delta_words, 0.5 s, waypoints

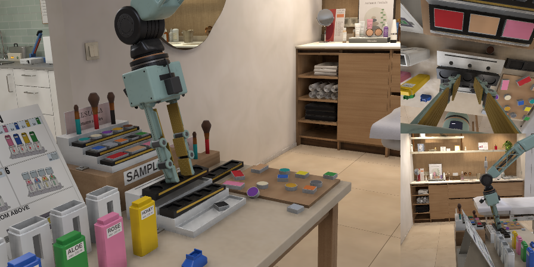R -69 353 1071, 20 97 -15, 59 0 81, 44. Camera 455, -1 25 97, 100 5 0

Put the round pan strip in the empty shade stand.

R right 1 down 15 cw 1 close 11
